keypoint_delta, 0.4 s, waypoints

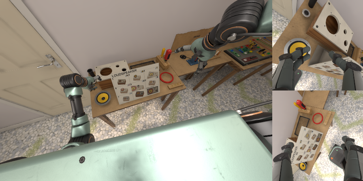R 258 317 360, 4 90 43, 66 30 -69, 126, tips 0 -75 146, 12 74 147, -12 74 147. L -294 557 392, 9 84 53, 64 -46 62, 50, tips 0 39 146, 12 -28 147, -12 -28 147. Base. Camera 1587, 0 86 51, 100 0 0

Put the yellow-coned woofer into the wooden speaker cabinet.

R501500501500501499500501499 L497559453471496503519478534t500477495i500516496m500516496 B500500500
